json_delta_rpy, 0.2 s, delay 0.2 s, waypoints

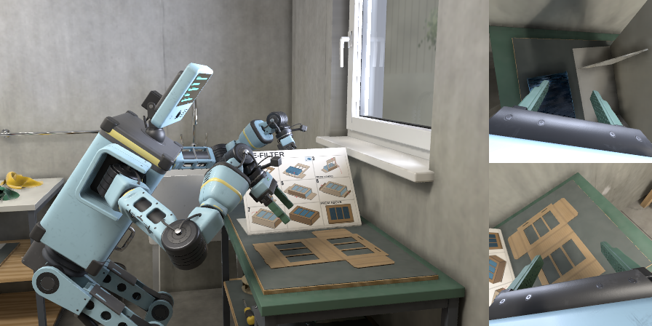R 572 -296 922, 67 -8 -74, -20 -98 -7, 110. L 690 262 952, 39 -28 -87, -21 -95 22, 80. Base. Camera 410 -1579 1294, 3 98 -17, 100 -3 -1

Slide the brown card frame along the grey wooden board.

{"right": {"position": {"x": 58.8, "y": 34.7, "z": -25.0}, "rotation": {"roll": 2.9, "pitch": 7.9, "yaw": -23.9}}, "left": {"position": {"x": 29.0, "y": 15.6, "z": -31.0}, "rotation": {"roll": 4.8, "pitch": 0.9, "yaw": 8.6}, "grip": 0.65}, "base": {"forward": -0.3, "left": 0.2, "turn_left": 0.0}}
